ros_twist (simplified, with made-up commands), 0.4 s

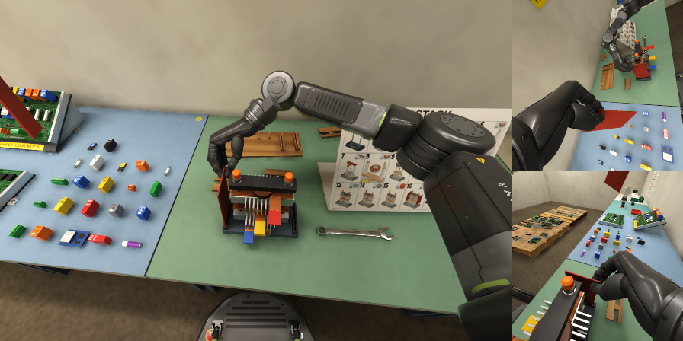R 401 78 176, -52 12 -85, 10 99 8, 0, tips 15 40 124, 20 54 125, 5 54 125, -12 49 122, -28 51 109. L 407 406 456, 0 0 -100, -50 87 0, 0, tips 15 -39 124, 20 -51 126, 4 -50 124, -13 -48 122, -27 -49 109. Base. Head 0 48. Camera 105 3 561, 62 0 -79, 0 -100 0

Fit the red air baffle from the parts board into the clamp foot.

right_twist: {linear: {x: -0.001, y: 0.002, z: -0.012}, angular: {x: -0.01, y: -0.05, z: 0.00}}
right_gripper: {position: 0.000}
right_thumb: {thumb_x: 0.000, thumb_y: 0.000, thumb_z: 0.000}
right_index: {index_x: 0.000, index_y: 0.000, index_z: 0.000}
right_middle: {middle_x: 0.000, middle_y: 0.000, middle_z: 0.000}
right_ring: {ring_x: 0.000, ring_y: 0.000, ring_z: 0.000}
right_little: {little_x: 0.000, little_y: 0.000, little_z: 0.000}
left_twist: {linear: {x: 0.000, y: 0.000, z: 0.000}, angular: {x: 0.00, y: 0.00, z: 0.00}}
left_gripper: {position: 0.000}
left_thumb: {thumb_x: 0.000, thumb_y: 0.000, thumb_z: 0.000}
left_index: {index_x: 0.000, index_y: 0.000, index_z: 0.000}
left_middle: {middle_x: 0.000, middle_y: 0.000, middle_z: 0.000}
left_ring: {ring_x: 0.000, ring_y: 0.000, ring_z: 0.000}
left_little: {little_x: 0.000, little_y: 0.000, little_z: 0.000}
cmd_vel: {linear: {x: 0.000, y: 0.000}, angular: {z: 0.000}}
head: {pan: 0.00, tilt: 0.00}
